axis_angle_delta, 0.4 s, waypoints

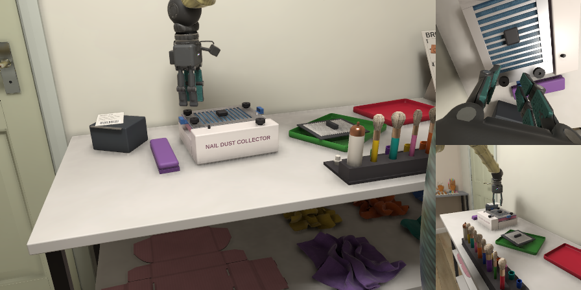R 862 71 135, 0 -1 -100, -70 71 0, 42. Base. Camera -50 513 387, 81 -46 -37, -51 -86 -4

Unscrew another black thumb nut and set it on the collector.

position: 1.5 0.8 -1.0; rotation: 0.04 -0.02 -1.00 11.1
base: 0.0 0.0 0.0
